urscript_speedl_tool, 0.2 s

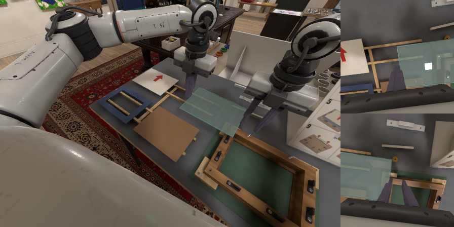R 264 339 238, 2 100 0, 79 -1 -62, 33. L 73 340 384, -2 100 1, 80 2 -61, 0. Base. Camera 422, 0 77 64, 100 0 0

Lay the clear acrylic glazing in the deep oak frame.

speedl(in_tool([-0.102, 0.199, -0.002, 0.00, 0.00, 0.00]), a=5) # right
rq_move(187) # right
speedl(in_tool([-0.104, 0.202, 0.000, 0.00, 0.00, 0.00]), a=5) # left
rq_move(255) # left
set_base([0.000, 0.000, 0.00])
